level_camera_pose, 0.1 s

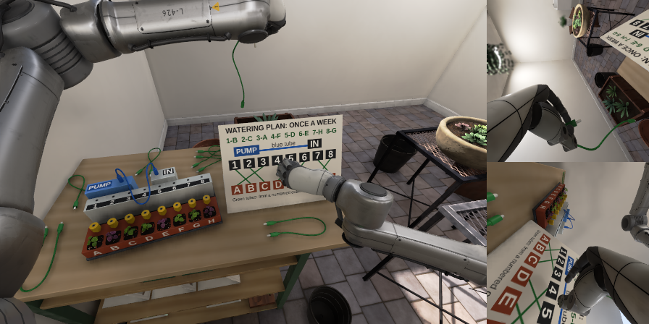R 137 421 435, -8 36 93, -99 -16 -2, 14, tips 15 29 134, 17 72 135, 7 47 80, -11 44 71. L 31 110 625, -36 57 74, -90 0 -44, 0, tips 18 -39 122, 19 -60 123, 7 -49 67, -11 -47 60. Base. Head 10 42. Camera 599, 0 67 74, 100 0 0
R534605359492536593401484498014t500500500i500500500m500500500r500500500 L508527406464557574410500456000t500500500i500500500m500500500r500500500 B500500500 E500500

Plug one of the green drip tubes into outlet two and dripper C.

Rm499500500 L514526406461552576411500454000t503475487i505523484
